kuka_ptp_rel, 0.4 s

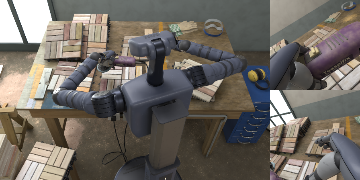R joints 32 77 -40 125 45 -33 103, 534 -235 300, 33 75 -58, 92 -39 1, 96, tips 15 -10 124, 21 103 125, 4 104 125, -13 104 121, -28 99 105. L joints 58 35 -65 96 62 -43 20, 590 20 199, 5 -36 -93, -76 59 -27, 43, tips 17 -9 126, 19 -71 124, 4 -64 125, -13 -67 122, -28 -77 109. Torso joints 766. Base. Camera -650 366 1380, 62 -24 -75, -36 -93 1

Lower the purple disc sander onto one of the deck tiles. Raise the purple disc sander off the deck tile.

R: PTP_REL {A1 2.84, A2 -3.58, A3 -0.89, A4 5.99, A5 -5.95, A6 -23.64, A7 5.72}
L: PTP_REL {A1 0.93, A2 -10.24, A3 -5.84, A4 -8.72, A5 -10.53, A6 -7.30, A7 5.68}
L: GRIP(28.3)
